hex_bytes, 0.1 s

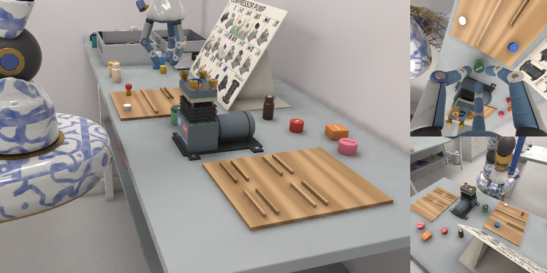R -87 247 1035, 0 100 0, 95 0 30, 30, tips 0 -23 147, 20 12 147, -20 12 146. Base. Camera 406, 1 40 92, 100 -3 0

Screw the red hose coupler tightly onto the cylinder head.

8B47FC8437F281158AC93800800800800800800800800800800800800
